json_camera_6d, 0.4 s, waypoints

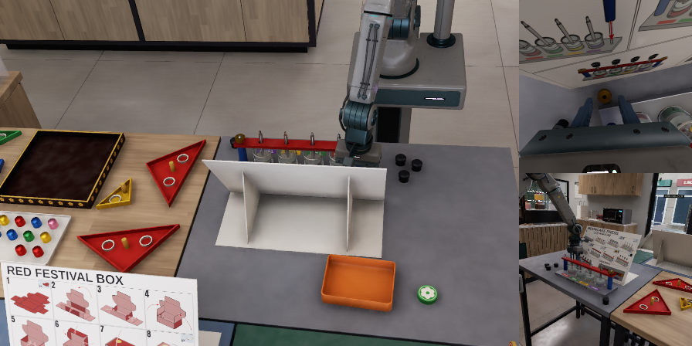R 263 19 1611, 10 71 69, -95 -14 29, 46. Base. Camera 1202, -10 -71 -69
{"arm": {"position": [0.263, 0.019, 1.611], "rotation": [-0.303, 0.686, -0.661, -0.948, -0.144, 0.285], "gripper": 0.046}, "base": [0.000, 0.000, 0.000]}

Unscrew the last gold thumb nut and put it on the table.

{"arm": {"position": [0.215, -0.050, 1.566], "rotation": [-0.783, 0.487, -0.388, -0.615, -0.504, 0.607], "gripper": 0.046}, "base": [0.000, 0.000, 0.000]}
